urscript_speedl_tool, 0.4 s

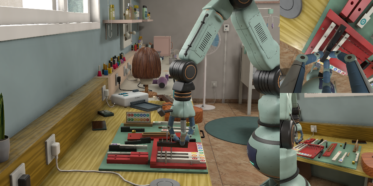R 148 426 1266, 0 100 1, 2 -1 100, 18, tips 0 -17 147, 15 8 145, -14 9 147. Base. Camera 521, 0 20 98, 100 1 0

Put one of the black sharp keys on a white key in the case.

speedl(in_tool([-0.002, -0.020, 0.023, 0.01, -0.02, 0.13]), a=5)
rq_move(250)
set_thumb([0.000, 0.000, 0.000])
set_index([0.000, 0.000, 0.000])
set_middle([0.000, 0.000, 0.000])
set_base([0.000, 0.000, 0.000])
